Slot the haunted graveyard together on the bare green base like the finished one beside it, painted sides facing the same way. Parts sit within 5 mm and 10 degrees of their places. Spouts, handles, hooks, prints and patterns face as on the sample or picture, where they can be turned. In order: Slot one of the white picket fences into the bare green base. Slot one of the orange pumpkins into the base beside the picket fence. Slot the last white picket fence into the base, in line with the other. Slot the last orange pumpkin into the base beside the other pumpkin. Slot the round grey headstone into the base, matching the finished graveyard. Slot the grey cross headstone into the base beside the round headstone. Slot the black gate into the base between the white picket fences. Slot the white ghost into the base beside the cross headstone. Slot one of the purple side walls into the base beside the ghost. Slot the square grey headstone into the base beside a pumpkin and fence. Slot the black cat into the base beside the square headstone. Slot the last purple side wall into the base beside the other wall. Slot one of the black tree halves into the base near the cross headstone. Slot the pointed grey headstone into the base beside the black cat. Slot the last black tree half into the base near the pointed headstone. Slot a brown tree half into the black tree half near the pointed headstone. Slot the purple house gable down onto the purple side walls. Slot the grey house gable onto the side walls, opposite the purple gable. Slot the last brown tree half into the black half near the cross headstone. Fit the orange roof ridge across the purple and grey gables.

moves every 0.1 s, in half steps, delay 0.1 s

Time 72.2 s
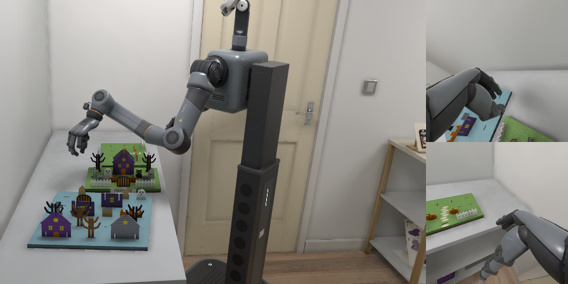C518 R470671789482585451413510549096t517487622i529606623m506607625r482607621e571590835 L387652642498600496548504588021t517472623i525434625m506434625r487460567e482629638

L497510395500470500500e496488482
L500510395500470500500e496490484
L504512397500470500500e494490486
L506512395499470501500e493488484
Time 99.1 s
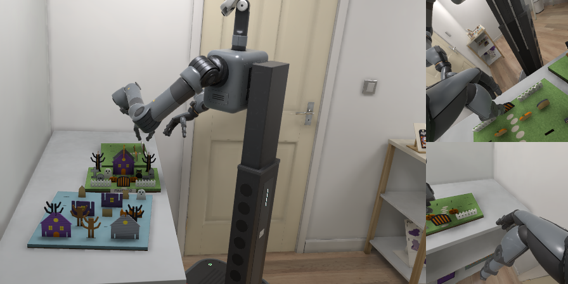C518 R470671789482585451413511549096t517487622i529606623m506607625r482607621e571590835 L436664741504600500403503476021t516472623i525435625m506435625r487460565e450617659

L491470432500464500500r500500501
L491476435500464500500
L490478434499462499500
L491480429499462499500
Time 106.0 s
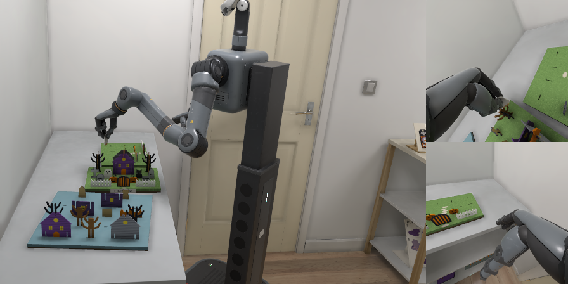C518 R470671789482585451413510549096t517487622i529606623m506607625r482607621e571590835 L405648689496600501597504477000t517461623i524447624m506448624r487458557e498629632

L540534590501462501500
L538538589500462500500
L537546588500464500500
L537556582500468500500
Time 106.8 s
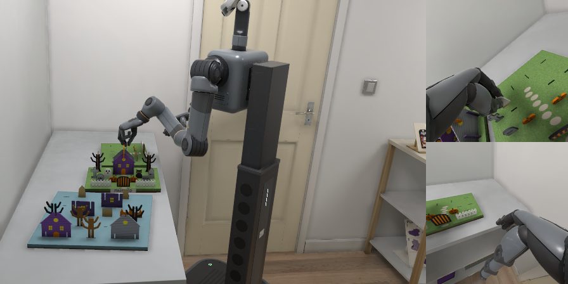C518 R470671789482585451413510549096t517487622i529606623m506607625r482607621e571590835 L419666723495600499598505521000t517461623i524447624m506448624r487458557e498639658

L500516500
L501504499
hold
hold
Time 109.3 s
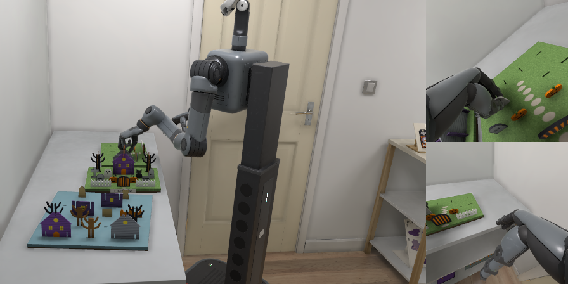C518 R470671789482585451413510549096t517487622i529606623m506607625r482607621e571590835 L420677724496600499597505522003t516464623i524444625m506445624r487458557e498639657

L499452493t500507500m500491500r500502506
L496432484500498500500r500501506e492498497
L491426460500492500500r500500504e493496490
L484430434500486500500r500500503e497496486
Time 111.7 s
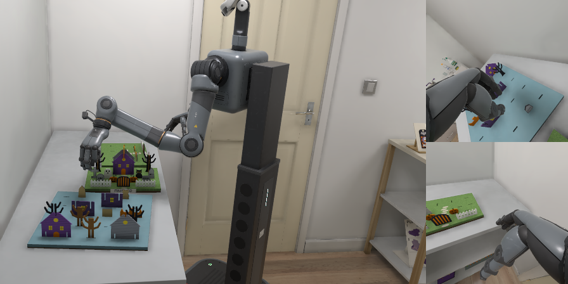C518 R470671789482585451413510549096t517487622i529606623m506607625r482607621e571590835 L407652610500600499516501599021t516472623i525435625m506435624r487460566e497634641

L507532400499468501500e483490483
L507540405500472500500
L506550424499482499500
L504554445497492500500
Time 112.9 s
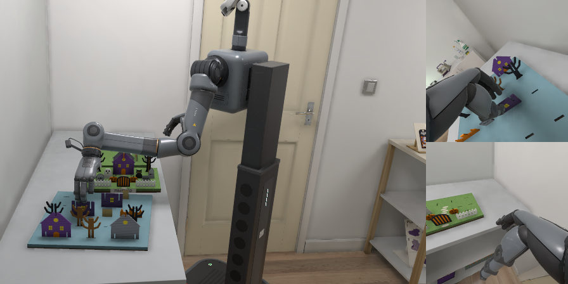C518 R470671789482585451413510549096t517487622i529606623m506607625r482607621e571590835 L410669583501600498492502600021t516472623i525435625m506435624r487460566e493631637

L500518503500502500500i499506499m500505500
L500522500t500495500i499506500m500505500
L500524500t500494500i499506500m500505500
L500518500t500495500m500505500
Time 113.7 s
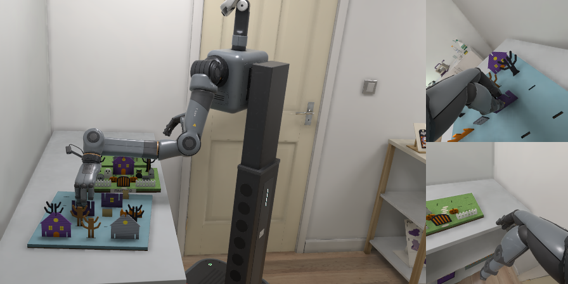C518 R470671789482585451413510549096t517487622i529606623m506607625r482607621e571590835 L410675583500600498493502600000t517463625i524446626m506446625r487460566e493632638

Lt503478490i499512494m500509494r500500497
L500500500t504471485i499516492m500513492
Lt504472486m500512493r500500497
Lt504472487i499517493r500500497
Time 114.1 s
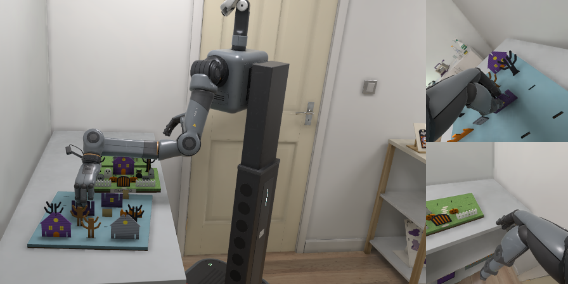C518 R470671789482585451413510549096t517487622i529606623m506607625r482607621e571590835 L410675583501600498493502600000t517461623i524447625m506447624r487460564e493632638

hold
Lr500500497
hold
L500494500r500499497
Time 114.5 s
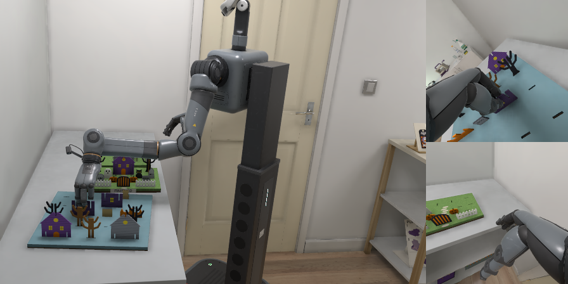C518 R470671789482585451413510549096t517487622i529606623m506607625r482607621e571590835 L410675583500600498493502600000t517461623i524447625m506447624r487460560e493632638

L501482501
L500464508500502500500
L497446520r500499499
L494438537500510500500e504498496
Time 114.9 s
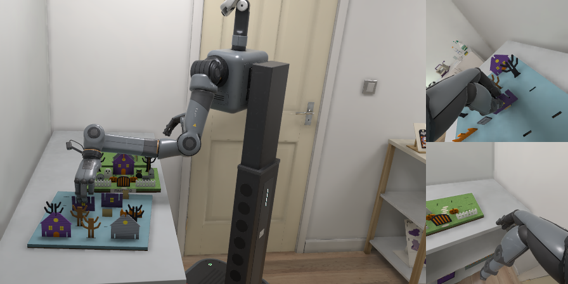C518 R470671789482585451413510549096t517487622i529606623m506607625r482607621e571590835 L410671584500600498494502600000t517461623i524447625m506448624r487459558e493632638

L490440555500524500500e514500494
L489450562499532499500r500499499e520502497
L489460562499536499500e520502497
L489466559500538500500
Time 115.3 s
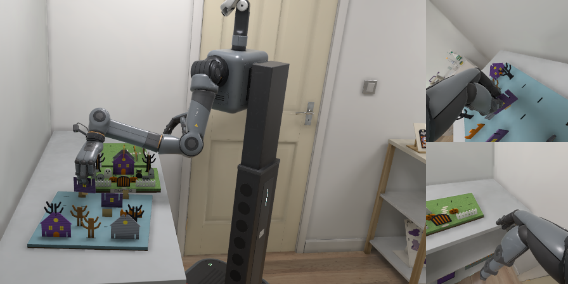C518 R470671789482585451413511549096t517487622i529606623m506607625r482607621e571590835 L407657596500600497512503599000t517461623i524447625m506448624r486458557e496632638

L487470558500538500500
L489474557500536500500
L490476558500536500500
L489476559500538500500
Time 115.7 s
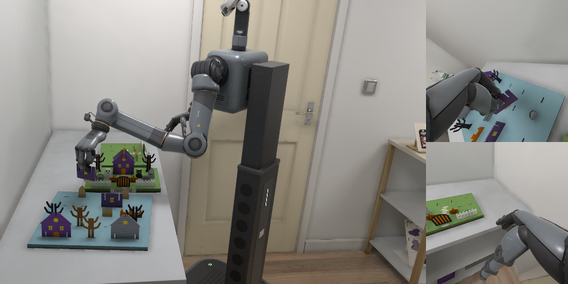C518 R470671789482585451413510549096t517487622i529606623m506607625r482607621e571590835 L405651609499600497539503592000t517461623i524447625m506448624r486457556e500632637

L487476558501538499500
L489478557503536500500e507494487
L490478558501536501500
L490480558500538500500
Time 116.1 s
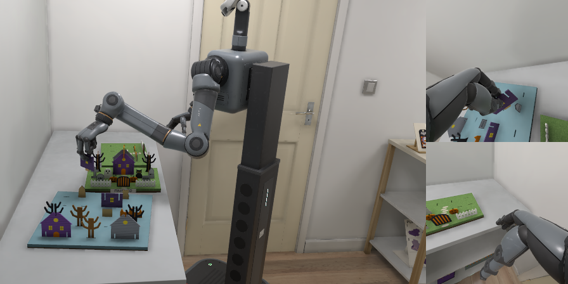C518 R470671789482585451413510549096t517487622i529606623m506607625r482607621e571590835 L402646622499600498563503577000t517461623i524447625m506448624r486457556e502631635

L490480558500538500500
L490482558500536500500
L492484559500536500500
L493486558501538501500
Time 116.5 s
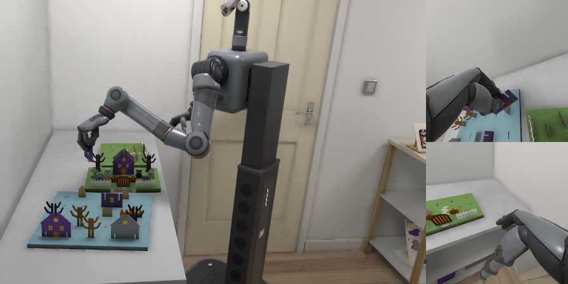C518 R470671789482585451413510549096t517487622i529606623m506607625r482607621e571590835 L400642634498600497582503556000t517461623i524447625m506448624r486457556e502630634

L494488557501538501500
L496492558500536500500
L496492558500536500500
L496494558500538500500e493490487
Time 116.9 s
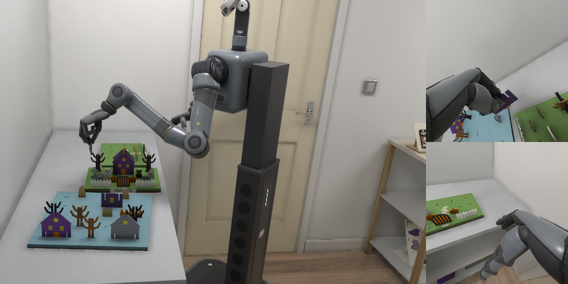C518 R470671789482585451413510549096t517487622i529606623m506607625r482607621e571590835 L398640647497600498595504531000t517461623i524447625m506448624r486457556e502630632

L496496558501538501500e493490487
L499498558501536501500
L499500558501536501500
L500500559500538500500
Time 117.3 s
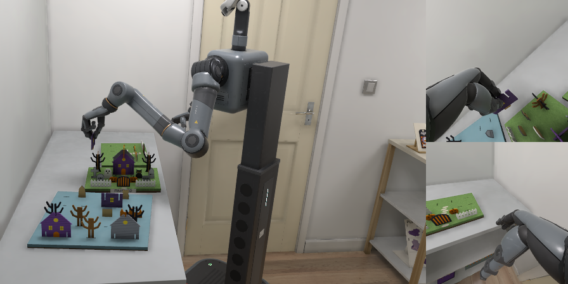C518 R470671789482585451413510549096t517487622i529606623m506607625r482607621e571590835 L398639660496600499600504504000t517461623i524447625m506448624r486457556e500628630

L501502558500538500500
L501504558500536500500t505472487i499518492m500511494
L503508559503536500500
L503510559503538500500
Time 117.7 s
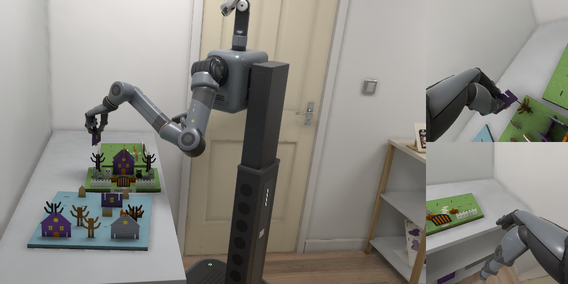C518 R470671789482585451413510549096t517487622i529606623m506607625r482607621e571590835 L398640673496600500597504476000t517461623i524448625m506448624r486457556e497627628

L504512558500538500500
L504512558500536500500
L507512558500536500500
L507516558501536501500
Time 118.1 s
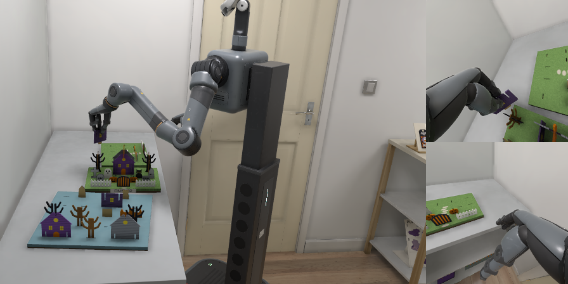C518 R470671789482585451413510549096t517487622i529606623m506607625r482607621e571590835 L399642686496600502586504450000t517461623i524448625m506448624r486457556e493626628

L507516558503536500500
L507516558501538499500
L507518558500538500500
L506520559501536501500
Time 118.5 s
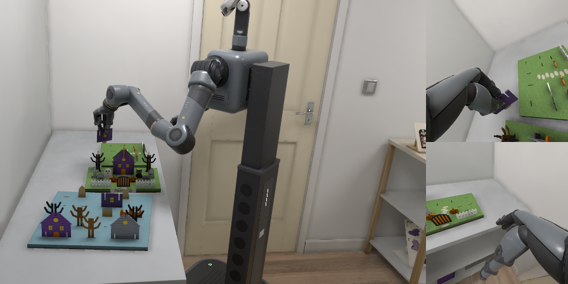C518 R470671789482585451413510549096t517487622i529606623m506607625r482607621e571590835 L400646699497600503569504427000t517461623i524448625m506448624r486457556e487624628

L506522559501536501500
L507524558500538500500
L507528558501538499500
L506534559501536499500
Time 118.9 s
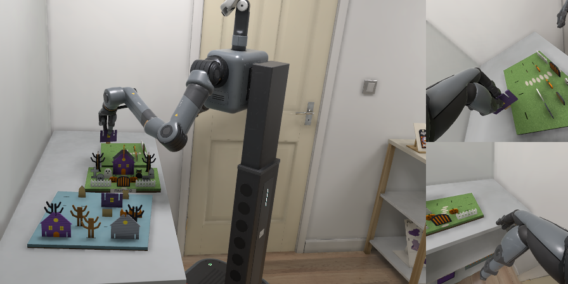C518 R470671789482585451413510549096t517487622i529606623m506607625r482607621e571590835 L402651712498600504546505411000t517461623i524448625m506448624r486457556e479623631

L506544562500534500500
L507554558501528501500
L507562547503516500500
L506556531501508499500
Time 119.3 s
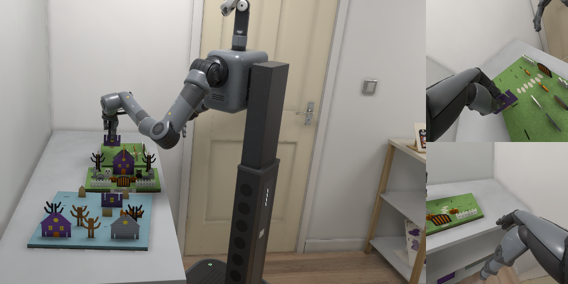C518 R470671789482585451414510549096t517487622i529606623m506607625r482607621e571590835 L403662725499600505524505403000t517461623i524448625m506448624r486457556e471624637

L503540514500502500500
L501524504
L501510499
hold
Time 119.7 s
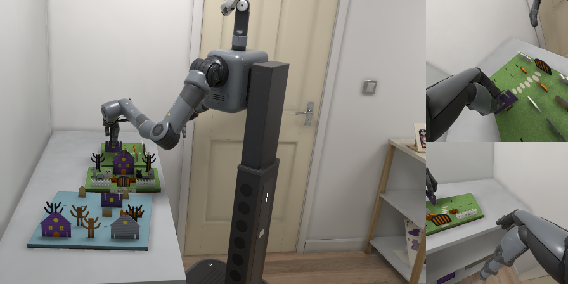C518 R470671789482585451413510549096t517487622i529606623m506607625r482607621e571590835 L403670728499600505522505403000t517461623i524448625m506448624r486457556e471626641

hold
hold
L497502500
L497506500501498496500
L499508501500498494500
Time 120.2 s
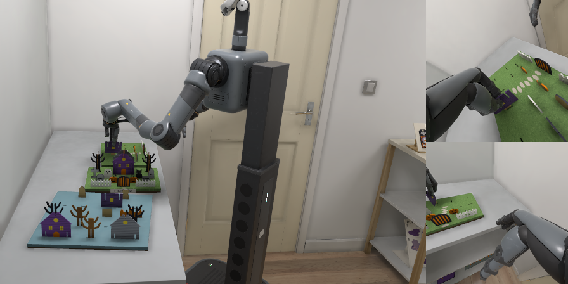C518 R470671789482585451413510549096t517487622i529606623m506607625r482607621e571590835 L403670728500600506523505403000t517461623i524448625m506448624r486457556e471626641

L499506501
L500506500i499518491m500510495
L500510500
L501512499
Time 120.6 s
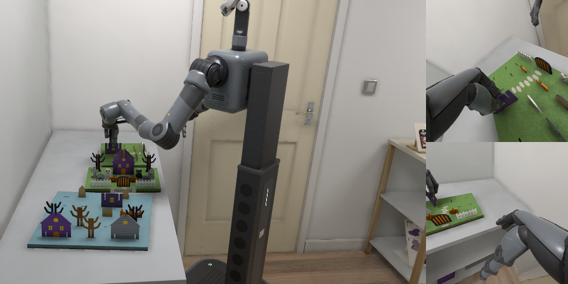C518 R470671789482585451413510549096t517487622i529606623m506607625r482607621e571590835 L403672728502600505524505403000t517461623i524448625m506447624r486457556e471626642

L501514499
L501518499
L500522497
L499502499
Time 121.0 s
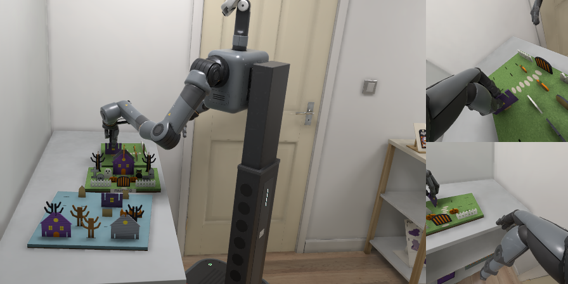C518 R470671789482585451413510549096t517487622i529606623m506607625r482607621e571590835 L403672728501600506524506403000t517461623i524448625m506447624r486457556e471626642

Lt504472487i499516493m500512493
hold
hold
hold
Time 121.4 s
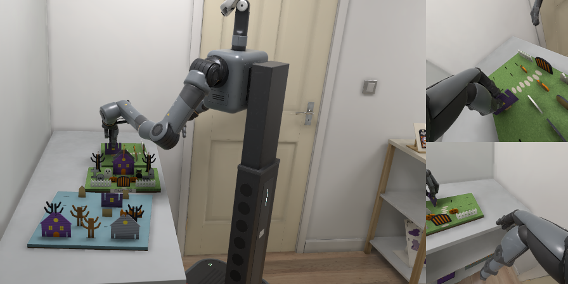C518 R470671789482585451413510549096t517487622i529606623m506607625r482607621e571590835 L403672728502600506524505403000t517461623i524447625m506447624r486457556e471626642

hold
L503500497504500501500
L503496497506500503500
L501494496506500506500
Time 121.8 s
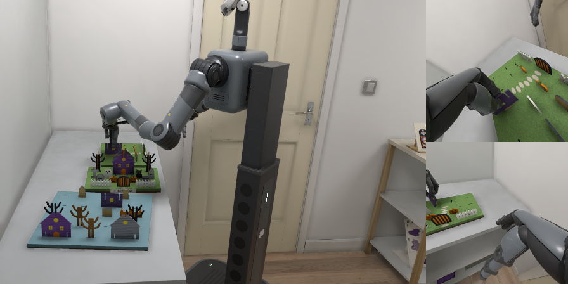C518 R470671789482585451413510549096t517487622i529606623m506607625r482607621e571590835 L403672728501600507524507403000t517461623i524447625m506447624r486457556e471626641

L503492497506500506500
hold
hold
hold
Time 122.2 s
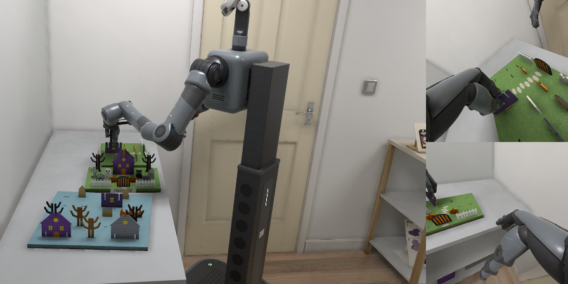C518 R470671789482585451413510549096t517487622i529606623m506607625r482607621e571590835 L404670727498599510523510403000t517461623i524447625m506447624r486457556e473626640

hold
hold
L499500499501500499500
L496500501
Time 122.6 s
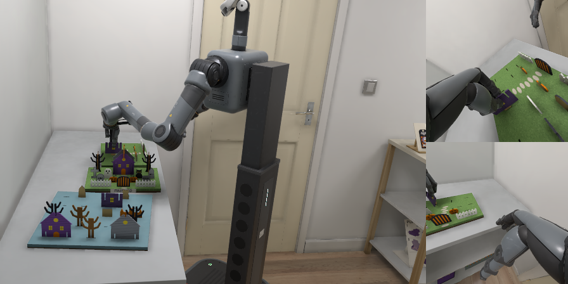C518 R470671789482585451413510549096t517487622i529606623m506607625r482607621e571590835 L403671727498599510523510403000t517461623i524447625m506447624r486457556e473626640

L496502501500502497500
L499506501
L499508501
L500510500
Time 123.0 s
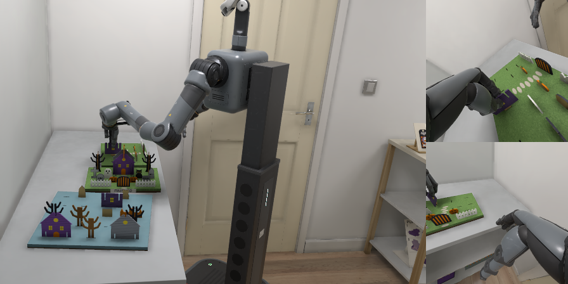C518 R470671789482585451413510549096t517487622i529606623m506607625r482607621e571590835 L403672728500599511523510403000t517461623i524447625m506447624r486457556e472626640

L500510500
L500514500
L500514500
L500514500
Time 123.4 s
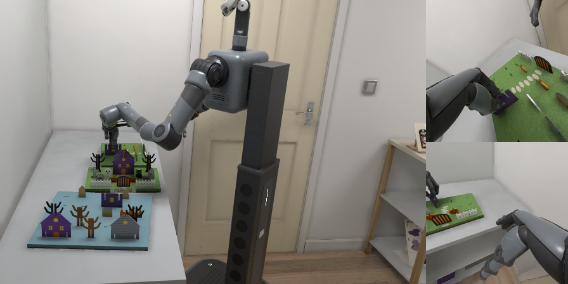C518 R470671789482585451413510549096t517487622i529606623m506607625r482607621e571590835 L403673728500599511523510403000t517461623i524447625m506447624r486457556e472626641

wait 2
Lt503479491i499513494m500509495
Lt501493498i500505499m500503499
L499504499t500501500i500499500m500499500
Lt500501500i500499500m500499500
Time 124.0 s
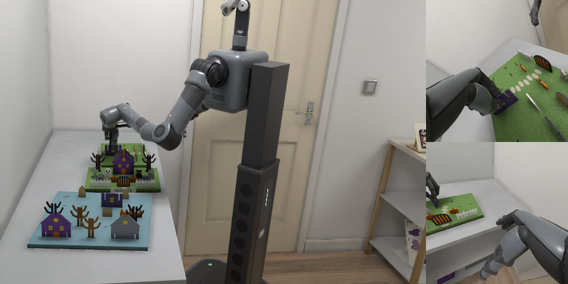C518 R470671789482585451413510549096t517487622i529606623m506607625r482607621e571590835 L403674728500599511523511403000t517461623i524446626m506447624r486457556e473627641

L500502500t500502500i500498500m500498500
L500498500t500502500i500498500m500498500
L500486500t500505500i501493500m500494500r500501502
L500474497t500510500i501487500m500490500r500501505
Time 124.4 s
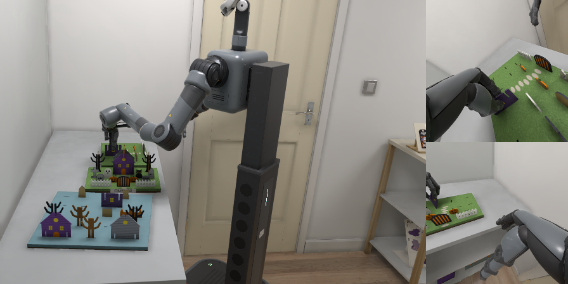C518 R470671789482585451413511549096t517487622i529606623m506607625r482607621e571590835 L403674728500599510523510403003t517464623i524444625m506444624r486457556e473627641

L504456487t500507500i501490499r500502506
L507446470i500496499r500502506
L511448441r500501505
L517458415499502499500r500500504
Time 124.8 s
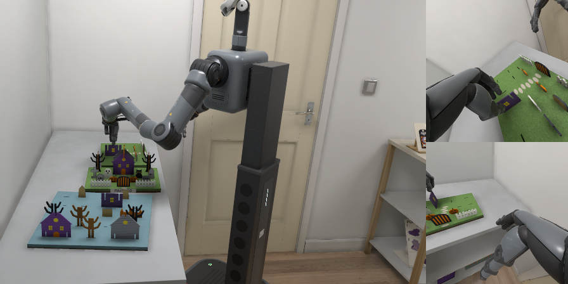C518 R470671789482585451413511549096t517487622i529606623m506607625r482607621e571590835 L404664723500599511523510403020t517472623i525434625m506435624r487460563e473625637

L520468401
L518476397499504499500
L518482397499504499500e548474449
L520484398497504500500
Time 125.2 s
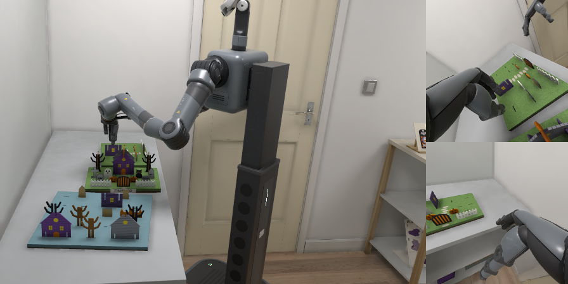C518 R470671788482585451413510549096t517487622i529606623m506607625r482607621e571590835 L408657702500600510521510403021t517472623i525434624m506435624r487460566e481618624

L521488397497504500500
L520490395
L518494394499504499500
L518496394496504499500
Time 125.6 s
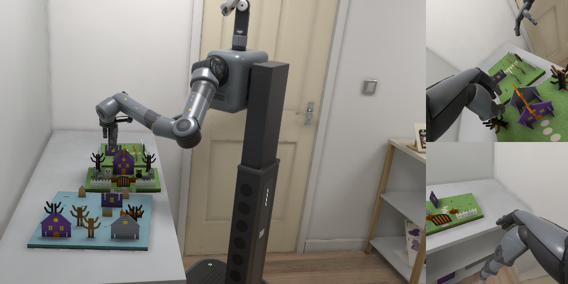C518 R470671789482585451413510549096t517487622i529606623m506607625r482607621e571590835 L413655679500600509519509402021t517472623i525434624m506435624r487460566e493613615

L520498395496504499500
L520500395
L520502395499502499500
L520504395497504500500
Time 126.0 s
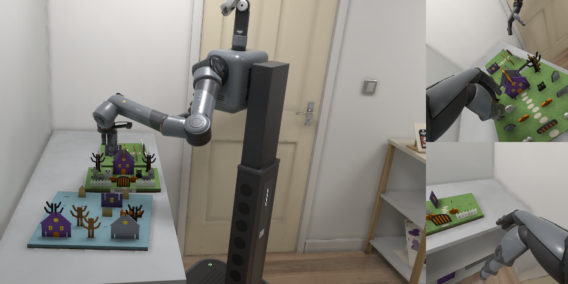C518 R470671789482585451413511549096t517487622i529606623m506607625r482607621e571590835 L417654656500600507517507402021t517472623i525434624m506435624r487460566e502608610

L520506395497504500500
L518510397
L518512397497504497500
L518514397496504499500
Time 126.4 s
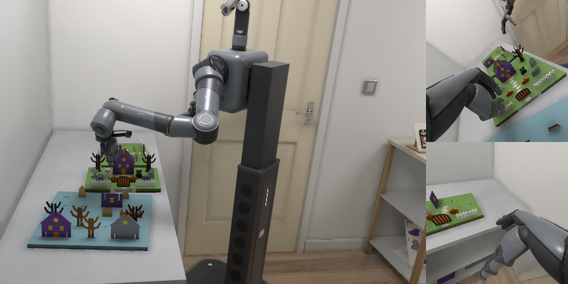C518 R470671789482585451413510549096t517487622i529606623m506607625r482607621e571590835 L421655636500600506515506401021t517472623i525434624m506435624r487460566e508605608

L518514397497504500500
L520516398
L520518398497502500500
L518522400497504500500
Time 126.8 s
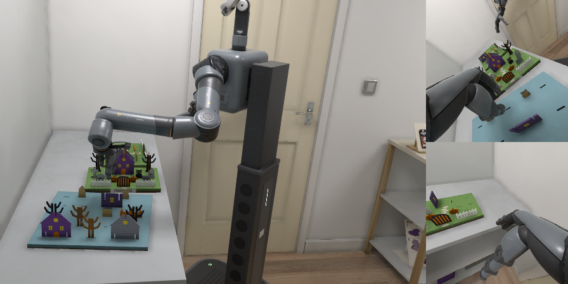C518 R470671789482585451413510549096t517487622i529606623m506607625r482607621e571590835 L426659611500600505512505401021t517472623i525434624m506435624r487460566e509603606

L517530401497504500500
L517540407496502499500
L513548425
L510552448
